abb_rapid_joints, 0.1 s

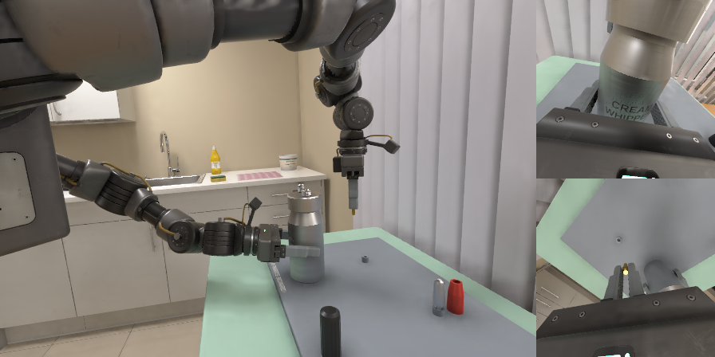R joints 107 27 -128 64 -69 26 24, 643 -356 169, 1 0 -100, -97 -23 0, 11. L joints 58 -9 -110 68 27 -21 -113, 545 -283 91, 55 -83 -12, -84 -55 0, 79. Torso joints 779. Base. Camera 12 -521 339, 83 53 -16, 53 -84 -6
T_ROB_R: MoveAbsJ [106.8,26.8,-127.6,64.2,-68.8,26.0,23.8], vmax, fine, tool0;
T_ROB_R: g_MoveTo 10.7;
T_ROB_L: MoveAbsJ [57.9,-9.1,-110.0,67.5,27.1,-21.3,-112.8], vmax, fine, tool0;
T_ROB_L: g_MoveTo 79.2;
Set_torso [778.9];
Set_base [0.0,0.0,0.0];

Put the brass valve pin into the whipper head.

T_ROB_R: MoveAbsJ [116.1,27.1,-130.0,77.2,-68.2,28.9,9.8], vmax, fine, tool0;
T_ROB_R: g_MoveTo 0.1;
T_ROB_L: MoveAbsJ [57.9,-9.1,-110.0,67.6,27.1,-21.3,-112.7], vmax, fine, tool0;
T_ROB_L: g_MoveTo 69.3;
Set_base [-0.1,0.0,0.0];
